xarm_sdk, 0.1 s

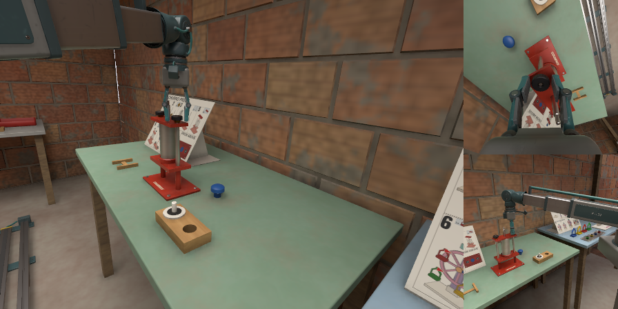R 688 -228 246, 0 0 -100, -19 98 0, 41. Base. Camera 1 -374 353, 95 -3 -30, -2 -100 5
arm.set_servo_cartesian([688.1, -227.8, 246.1, -179.9, -0.2, -169.3])
arm.set_gripper_position(361)
base.move(0.0, 0.0, 0.0)

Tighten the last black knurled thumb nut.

arm.set_servo_cartesian([688.0, -227.8, 247.1, -179.9, -0.2, -132.8])
base.move(0.1, 0.2, 0.0)
